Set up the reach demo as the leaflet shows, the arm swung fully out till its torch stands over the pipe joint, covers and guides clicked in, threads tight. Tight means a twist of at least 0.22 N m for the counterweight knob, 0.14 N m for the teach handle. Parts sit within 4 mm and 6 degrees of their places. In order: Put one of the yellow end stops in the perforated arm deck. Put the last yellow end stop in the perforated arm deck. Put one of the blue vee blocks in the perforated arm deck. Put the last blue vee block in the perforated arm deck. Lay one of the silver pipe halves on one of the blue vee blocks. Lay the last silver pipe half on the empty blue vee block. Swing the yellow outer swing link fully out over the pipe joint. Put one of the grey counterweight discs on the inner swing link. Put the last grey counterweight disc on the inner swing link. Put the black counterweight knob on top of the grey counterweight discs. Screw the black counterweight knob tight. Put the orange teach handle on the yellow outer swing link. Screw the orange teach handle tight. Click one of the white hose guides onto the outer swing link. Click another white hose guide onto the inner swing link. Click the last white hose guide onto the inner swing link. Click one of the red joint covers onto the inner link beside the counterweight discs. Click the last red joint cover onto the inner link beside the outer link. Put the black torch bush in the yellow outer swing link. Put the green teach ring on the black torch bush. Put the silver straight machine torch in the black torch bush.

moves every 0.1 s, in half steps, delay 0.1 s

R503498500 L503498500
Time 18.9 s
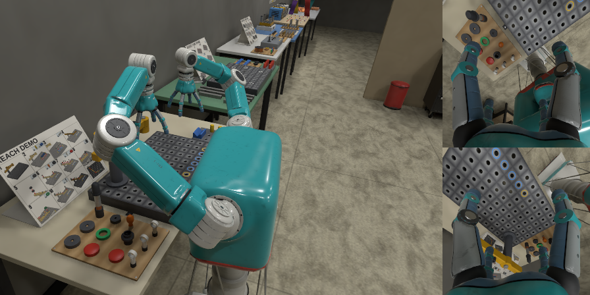C530 R473639567500600501480501402126t500427623i572500623m500572623r428500623e523619604 L446628490501600499520501598126t500573623i573500623m500427623r427500623e441600423

B499500503
B495500510
B490500520
R504494498 B486500531
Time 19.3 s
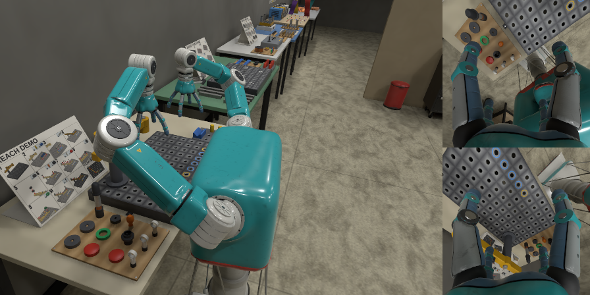C530 R472639566501600501482501402126t500427623i572500623m500572623r428500623e523619604 L446628489501600499518501598126t500573623i573500623m500427623r427500623e443600423

L504496498 B482501541
R498498499 B477501550
L498498499 B473502561
B469503572
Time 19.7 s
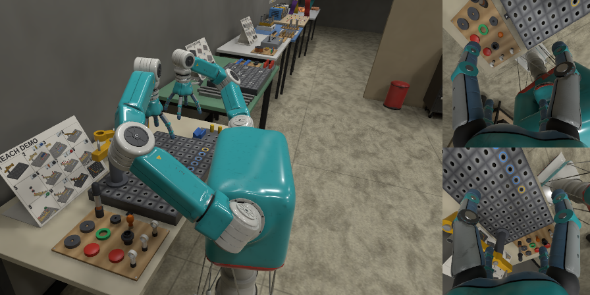C530 R470639559500600501492501400126t500427623i572500623m500572623r428500623e517620603 L452628480501600499508501600126t500573623i573500623m500427623r427500623e454600415

R503496500 L504496498 B466503584
B464504596
R498498496 B463504605
L500496500500498500500 B462504610
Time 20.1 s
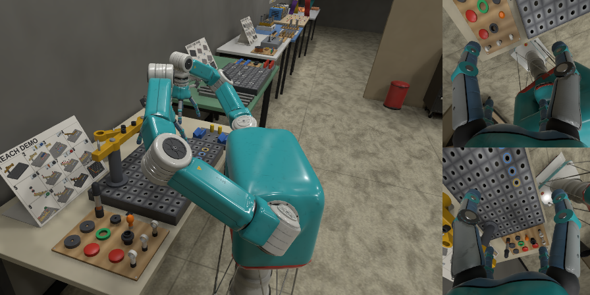C530 R469639548500600501509501400126t500427623i572500623m500572623r428500623e508620599 L465628466501600499491501600126t500573623i573500623m500427623r427500623e476600403

L502496501 B462506611
B462508609
B463509608
B464510606
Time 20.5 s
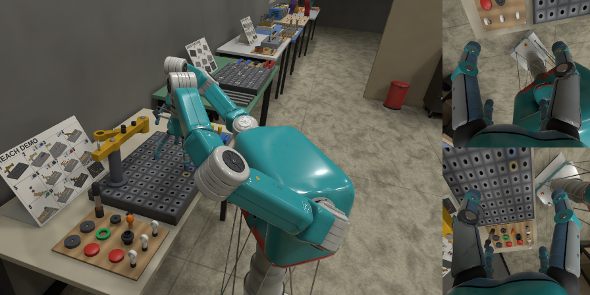C530 R466639531500600501532501405126t500427623i572500623m500572623r428500623e491620590 L482628451501600500467501594126t500573623i573500623m500427623r427500623e508600392

B466512604
B468513598
B471515592
B473516585
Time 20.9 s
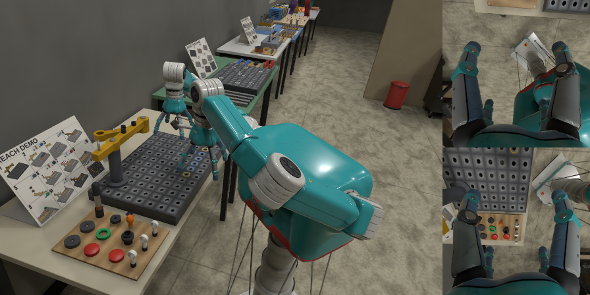C530 R467639515500600501551501414126t500427623i572500623m500572623r428500623e479620578 L499628441501600500448501585126t500573623i573500623m500427623r427500623e537600388

B477518577
B481519568
R499496502 B485520559
B489521550
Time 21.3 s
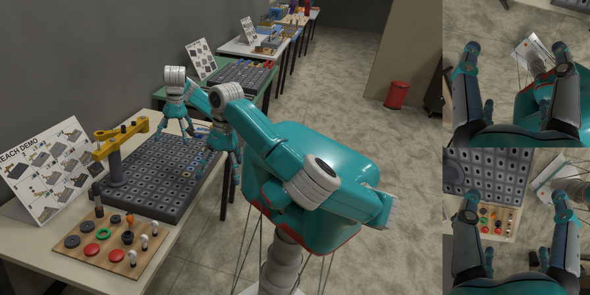C530 R469639506500600501562501421126t500427623i572500623m500572623r428500623e472620569 L510628436501600500437501578126t500573623i573500623m500427623r427500623e556600389

R502498501 L500498500500502500500
L498498499 B497523519
R500498500 B497524501
R501496508 B497524490
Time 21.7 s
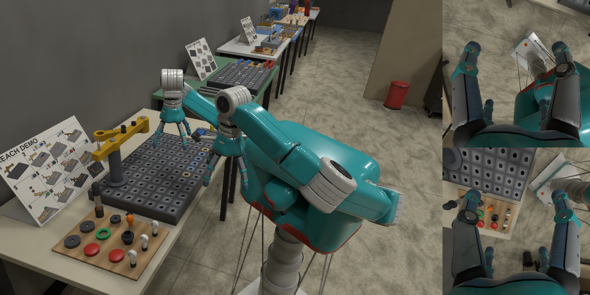C530 R467639498500600501567501426126t500427623i572500623m500572623r428500623e466620561 L513628431501600500433501574126t500573623i573500623m500427623r427500623e565600389

B497524483
L502498501 B497524475
B497523470
R500498503 B497522468
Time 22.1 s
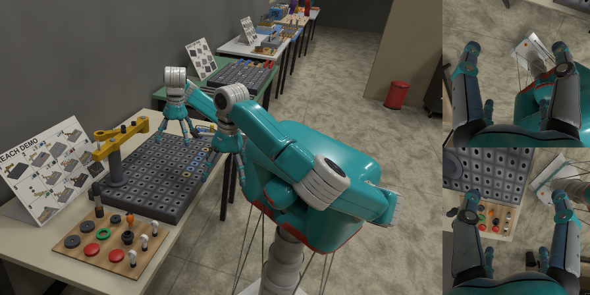C530 R469639505500600501563501423126t500427623i572500623m500572623r428500623e470620567 L512628436501600500437501577126t500573623i573500623m500427623r427500623e562600390

L502496501 B496521465
B496520460
L500496503 B496518459
B497517454
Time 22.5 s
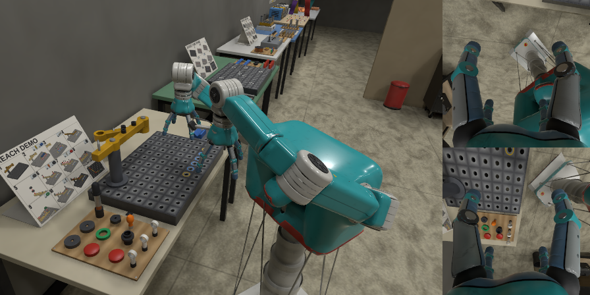C530 R475639519500600501554501416126t500427623i572500623m500572623r428500623e483619579 L509628445501600500446501584126t500573623i573500623m500427623r427500623e553600393

B497516447
B497514441
R502496504 L502496504 B497512440
B497510437
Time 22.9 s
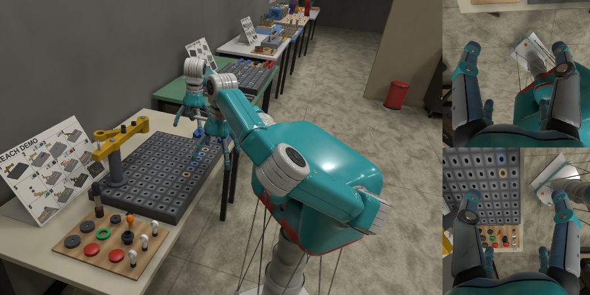C530 R485639536500600501540501408126t500427623i572500623m500572623r428500623e501619594 L506628458501600500460501592126t500573623i573500623m500427623r427500623e542600399

L500498500 B497508431
B498506428
R502498501 B499504426
B499502422
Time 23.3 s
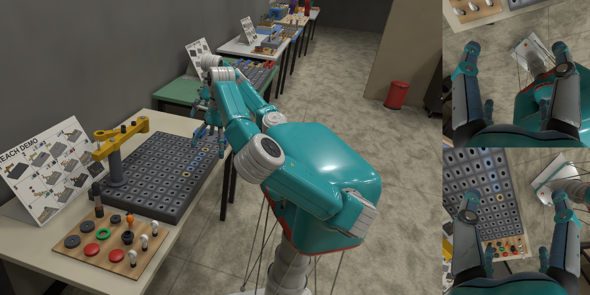C530 R501639555500600501521501402126t500427623i572500623m500572623r428500623e528619608 L506628474501600499479501598126t500573623i573500623m500427623r427500623e530600409

B500500417
B500497416
B500495416
L500498500 B499493414
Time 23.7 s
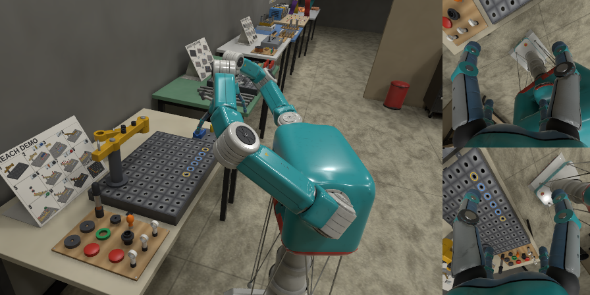C530 R522639572500600501497501400126t500427623i572500623m500572623r428500623e561619617 L508628492501600499503501600126t500573623i573500623m500427623r427500623e517600423

R502496501 B499490413
L502496501 B499488413
B499485413
B499482416
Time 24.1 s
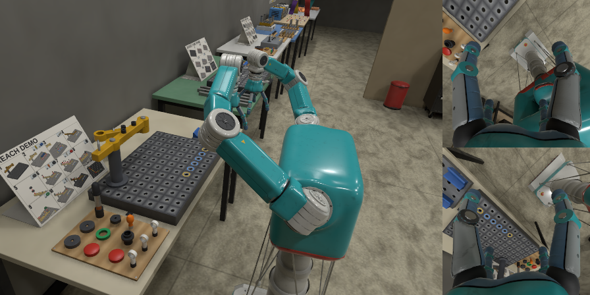C530 R549639585500600501471501404126t500427623i572500623m500572623r428500623e598619618 L515628512500600499529501596126t500573623i573500623m500427623r427500623e506600443

R500498500 L500498500 B498480419
B497476420
B497473422
B497471415
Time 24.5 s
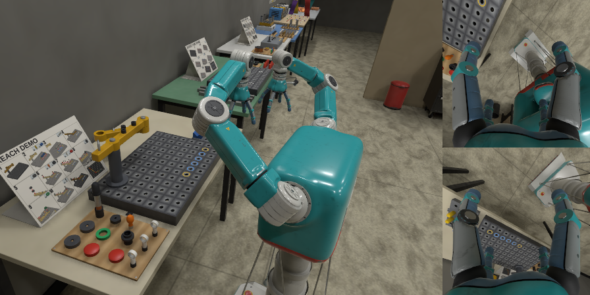C530 R576639590501600500450501414126t500427623i572500623m500572623r428500623e632619611 L525628527500600499550501586126t500573623i573500623m500427623r427500623e499600463

B498469413
L502496501 B500465417
B502463415
B504461423
